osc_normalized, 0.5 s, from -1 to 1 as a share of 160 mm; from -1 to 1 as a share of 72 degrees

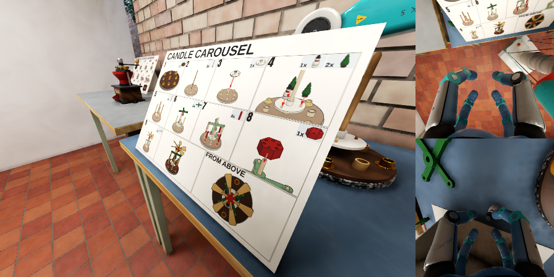R 554 -74 859, 17 33 -93, -93 -25 -26, 39, tips 0 -26 123, 26 0 123, 0 26 123, -26 0 123. L 327 251 1097, 17 0 -99, 0 -100 0, 40, tips 0 27 123, 27 0 123, 0 -27 123, -27 0 123. Base. Head 8 27. Camera 168 13 1004, 88 13 -46, 14 -99 0

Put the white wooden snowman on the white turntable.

[0.000, 0.000, -0.022, 0.000, 0.000, 0.000, 0.38, 0.000, 0.000, 0.000, 0.000, 0.000, 0.000, 0.000, 0.000, 0.000, 0.000, 0.000, 0.000, 0.000, 0.000, 0.000, 0.000, 0.000, 0.000, 0.37, 0.000, 0.000, 0.000, 0.000, 0.000, 0.000, 0.000, 0.000, 0.000, 0.000, 0.000, 0.000, 0.000, 0.000, 0.000, 0.000, 0.000]
